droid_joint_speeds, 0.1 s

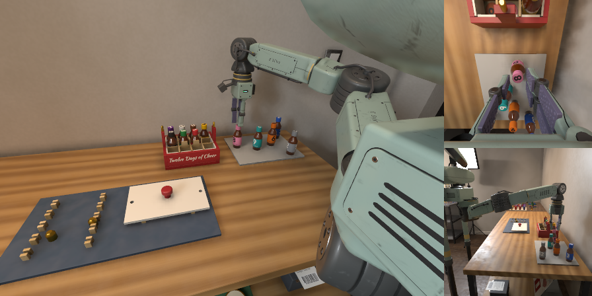R joints 42 108 -86 74 -74 99 -57, 818 -39 126, 0 0 -100, 100 1 0, 30. Torso joints 618. Base. Camera 131 222 418, 83 -24 -50, -26 -97 3

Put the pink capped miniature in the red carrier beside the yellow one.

[0.04, -0.09, -0.02, 0.08, -0.03, -0.08, -0.02, 0.75, 0.000, 0.000, 0.000, 0.00]
